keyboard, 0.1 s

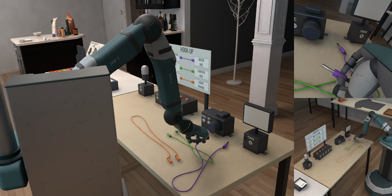R 192 623 1055, 0 92 39, 100 0 0, 2, tips 18 34 106, 18 58 108, 6 45 63. Base. Camera 672, -2 35 94, 100 6 0

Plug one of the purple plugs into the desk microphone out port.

> x2 B 14 0 0.0
